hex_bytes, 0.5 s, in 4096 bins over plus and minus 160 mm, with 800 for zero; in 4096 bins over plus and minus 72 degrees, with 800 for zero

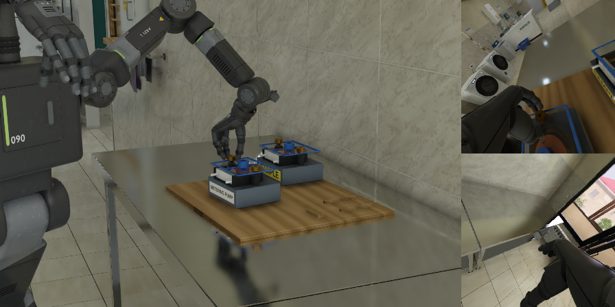R -273 164 1191, 0 100 0, 77 0 -64, 96, tips 15 -12 123, 21 106 124, 4 106 125, -13 107 122, -28 104 102. L -7 495 2028, 0 100 1, 71 0 -71, 29, tips 15 -25 124, 23 -69 125, 6 -70 125, -10 -40 66, -21 -39 60. Camera 616, 0 23 97, 100 2 0

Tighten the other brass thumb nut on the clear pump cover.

8008008008008008000008008008008008008008008008008008008008008008008077FE7F98017FB96FF428147257C77FA8777E77FA87C7E28017F77EF7FB7FD7E7
